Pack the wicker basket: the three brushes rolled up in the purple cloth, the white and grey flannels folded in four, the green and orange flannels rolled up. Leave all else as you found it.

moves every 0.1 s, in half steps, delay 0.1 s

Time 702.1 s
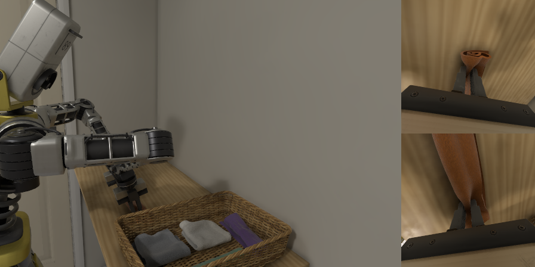C512 R447627481523596513585474546013e473544422 L426626517524596513585473546011e368539555

hold
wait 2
R499504497
R501502498 L499502502
R503498499493502508500 L503496504497502510500
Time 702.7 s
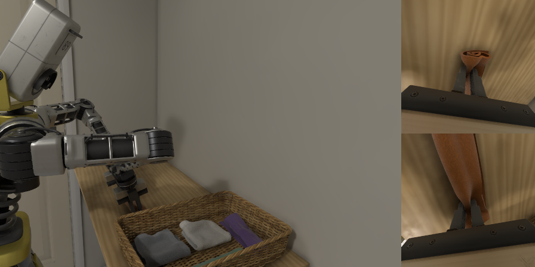C512 R447627481523596513585474546012e473543422 L426626517523596512585473546011e368539555

R506492501490502518500 L506490506492502518500
R510486503488500521500 L509488505490500522500
R510484503488500521500 L511484506488500521500
R510484503488502521500 L510484508488500521500
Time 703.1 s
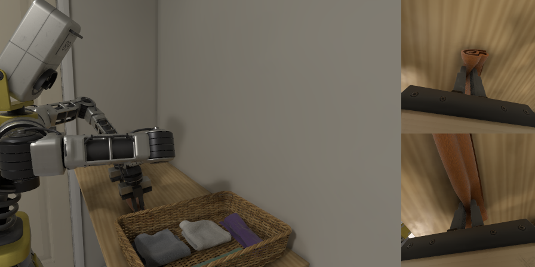C512 R448625482511599506587487547012e474543420 L427624518511599506588487547011e370536554

R510484503488502521500 L510484508488500521500
R511486504488500521500 L511488506490500522500
R513488505488500521500 L512490507490500522500
R515488506488500521500 L514490508490500522500
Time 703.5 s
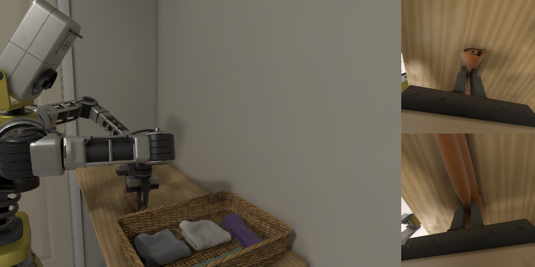C512 R450622483495600497588505547012e474544419 L429621519495600498588505547011e374536552

R515488506487500523500 L514490508488500521500
R515488506487500523500 L514490508488500521500e535506483
R515490506488500521500 L514492508490500522500
R515498506490500518500 L516496509491500520500
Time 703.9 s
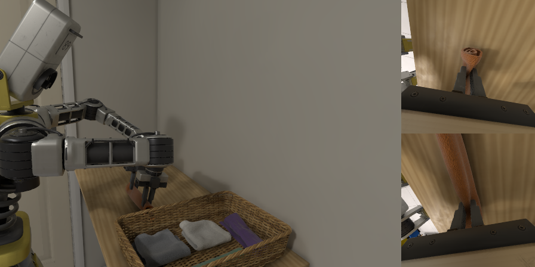C512 R453619484479597488586524546012e474546421 L433618521479597489586523546011e380537549

R515504506491500516500 L516504509490500518500
R514504508491500513500 L515506510491500516500
R515504506491502513500 L514506508494500515500
R515506506492500514500 L516504509494500515500
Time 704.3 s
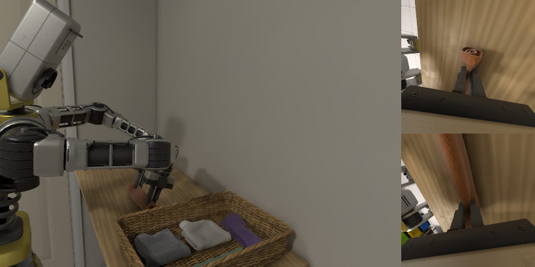C512 R456619486468593482582537544012e471550425 L436619523467593482582537544010e387541545

R517506507492500514500 L516506509492502514500
R518508508493500512500 L516510509493502512500
R518514508495500509500 L518516510497500510500
R518516508497500505500 L520516509498500508500
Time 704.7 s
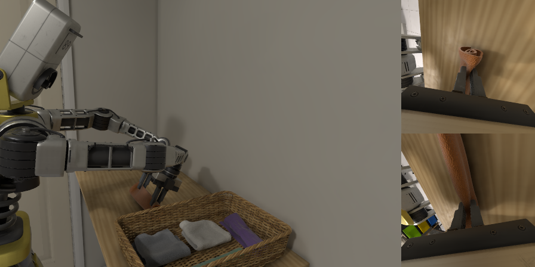C512 R460621488458588477578547541011e467554431 L440620525459588478578547541010e394546539

R517514507497500505500 L518516510497500505500
R509508505 L511510506
hold
hold
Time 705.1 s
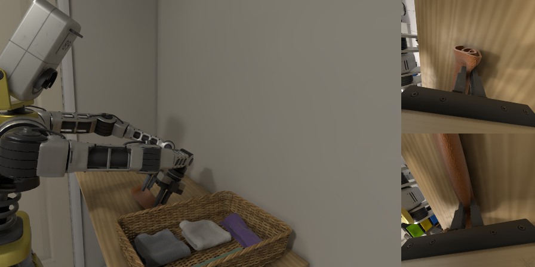C512 R463623489456586476576550540011e463557437 L443623526456587477577550541010e399551533

hold
hold
R500492500504500493500 L499492502505500496500
R498482499507500488500 L496482500509500489500
R496474498509500484500 L496476500509498484500e472458535
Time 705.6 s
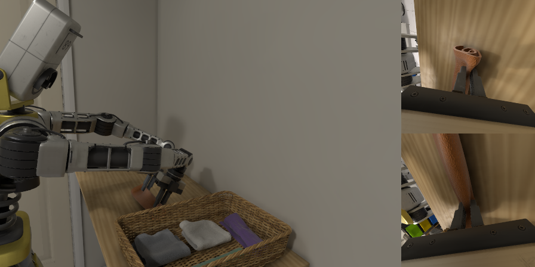C512 R463623489458588477578548541011e464556435 L443623526457588478578548541010e399550534

R496476498509500484500 L496476498506498485500
R498476499509498484500 L498474499506500485500
R500474500509500484500 L500474500509500484500
R500472500509500484500 L500472500510500482500
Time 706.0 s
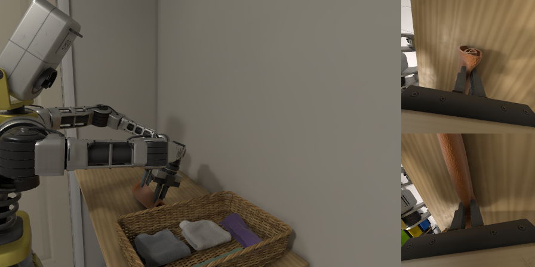C512 R462618489469594483582535544012e469549429 L442617526468593483582536544010e392542541

R501472498509500484500 L500472500510500482500
R500474500507500483500 L500474500509500484500
R500476500507500483500 L500476500508500486500
R500484500 L502484501506500489500
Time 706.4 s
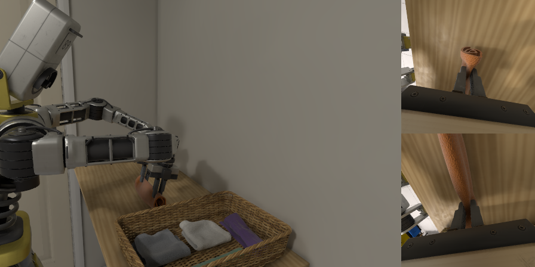C512 R462612489480597489586522546012e472543424 L442611526480597490586523546010e386535545

hold
R500500500500500500500
hold
hold
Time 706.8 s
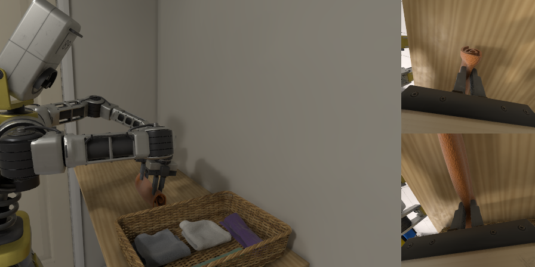C512 R462610489484598491587518546012e473541423 L442609526484598492587518547010e384534546

hold
hold
hold
hold
